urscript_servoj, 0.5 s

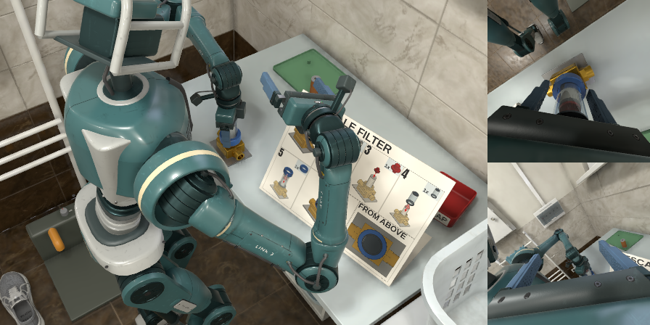R joints 45 35 15 130 -67 84 17, 324 -160 448, 21 97 -12, 91 -24 -33, 110. L joints 84 37 -98 128 -102 84 -128, 319 100 70, 2 0 -100, 65 76 1, 72. Torso joints 428. Base. Camera -161 -798 1134, 33 56 -76, 87 -50 0
servoj([0.7797, 0.6142, 0.2645, 2.2661, -1.1637, 1.4704, 0.3041]) # right
rq_move(0) # right
servoj([1.4647, 0.6425, -1.7091, 2.2401, -1.7810, 1.4632, -2.2384]) # left
rq_move(88) # left
set_torso([0.428])
set_base([0.000, 0.000, 0.0000])

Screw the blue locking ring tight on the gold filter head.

servoj([0.7827, 0.6148, 0.2635, 2.2653, -1.1635, 1.4702, 0.3056]) # right
servoj([1.3887, 0.6499, -1.6280, 2.2408, -1.8056, 1.5251, -1.1474]) # left
set_torso([0.427])
